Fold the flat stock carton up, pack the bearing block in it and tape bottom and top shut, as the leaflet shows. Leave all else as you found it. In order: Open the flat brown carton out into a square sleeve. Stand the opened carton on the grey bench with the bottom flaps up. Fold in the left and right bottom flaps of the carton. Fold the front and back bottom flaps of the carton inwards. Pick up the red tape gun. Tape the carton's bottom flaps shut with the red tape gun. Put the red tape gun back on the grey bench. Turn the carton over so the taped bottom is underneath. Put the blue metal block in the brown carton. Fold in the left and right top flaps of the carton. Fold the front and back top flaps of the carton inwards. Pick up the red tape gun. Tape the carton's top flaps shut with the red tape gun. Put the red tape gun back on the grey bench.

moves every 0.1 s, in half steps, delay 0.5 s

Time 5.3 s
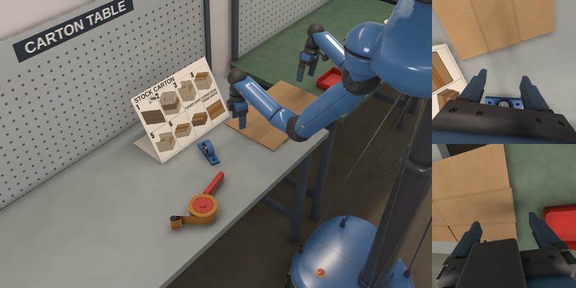C543 R598813700485598484566522572094e649769643 L518812614505600505550502413061e570770556

R499540497 L503542499
L500512500500500500503
hold
hold
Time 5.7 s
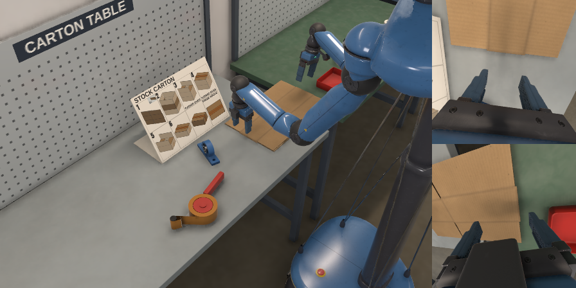C543 R597817699482596480565527571094e650769643 L520820613506600506573500432061e572772554

hold
hold
L500498500500500500496
hold
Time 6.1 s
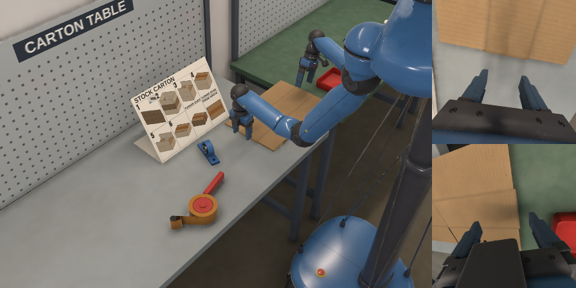C543 R597822699482596480565527571094e650770643 L520826613506600506574499433061e573772553

hold
R496524494 L506526506502500501506
R491546490499498502500 L512550513
R489546488 L512548513
R489534488500500500500 L511534512
R488524485 L512522513
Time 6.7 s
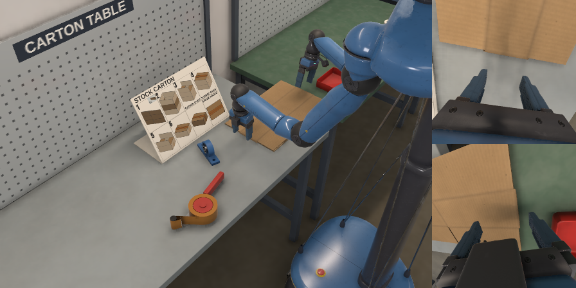C543 R597822699482596480565527571094e650770642 L520826613506600506574499433064e573772553

R486514485 L512512513
R487504483 L512504513
R487496483 L514502513500500500500
R486492485 L514504513
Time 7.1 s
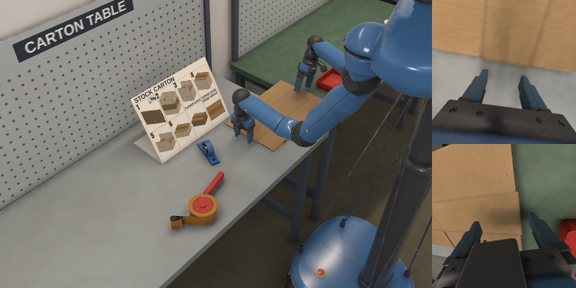C543 R595830696481596479564528572094e649770641 L522835616506600507574500433060e574772554

R481490481 L515502518
R480484478
R481476476
R479470476 L514504515506500496500
